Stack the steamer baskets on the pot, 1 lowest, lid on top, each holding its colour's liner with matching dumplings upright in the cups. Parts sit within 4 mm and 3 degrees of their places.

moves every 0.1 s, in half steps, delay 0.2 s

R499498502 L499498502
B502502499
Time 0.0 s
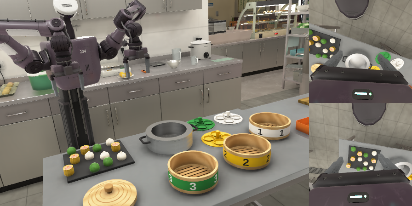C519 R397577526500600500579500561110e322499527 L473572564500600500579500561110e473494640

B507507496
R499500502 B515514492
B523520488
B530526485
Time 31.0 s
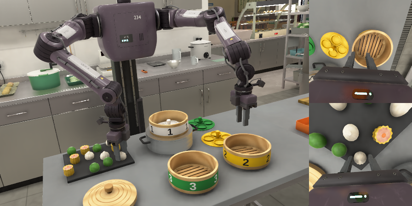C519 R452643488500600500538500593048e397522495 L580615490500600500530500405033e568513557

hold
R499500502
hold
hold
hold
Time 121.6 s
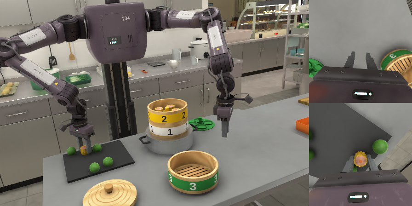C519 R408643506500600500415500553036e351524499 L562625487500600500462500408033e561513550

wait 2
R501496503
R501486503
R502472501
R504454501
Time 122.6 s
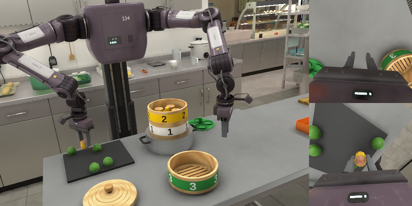C519 R410633506500600500415500553034e348520500 L562625487500600500462500408033e561513550

R506488502
hold
hold
R499498504
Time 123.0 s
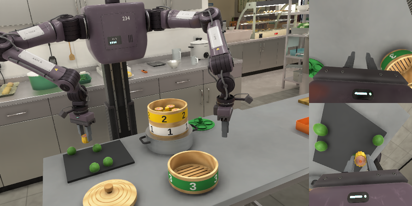C519 R412628506500600500415500553034e349518499 L563625487500600500462500408033e561513550

hold
hold
R508482502
R518466502
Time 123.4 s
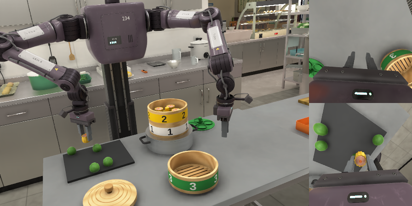C519 R412628506500600500415500553034e349518499 L562625487500600500462500408033e561513550

R539454504
R559446506500498500500
R575444507
R586446507499498502500e593488439
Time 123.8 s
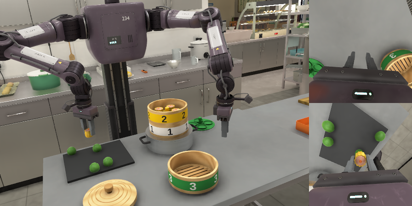C519 R420618506501600500415500552034e354517494 L562625487500600500462500408033e561513550

R592448508e609478442
R594448507500498500500e612458452
R594450507500496500500e617440464 Le496504492
R592452508e614442478
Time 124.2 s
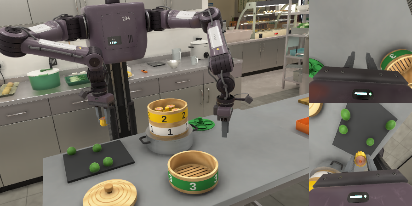C519 R441607507500600500414500551034e377511482 L563625487500600500462500408033e561513550

R594452509500498500500e606446492
R594454509501498498500e594452501
R594454509501496498500e594446513
R594454507e589452518
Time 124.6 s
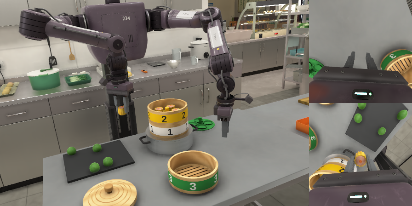C519 R459598508499600500413500549034e396501479 L563625488500600500462500408033e561513550

R594460507500498500500e584472520
R599470506500498500500e589468531
R599494506501496498500e592480536
R592516506
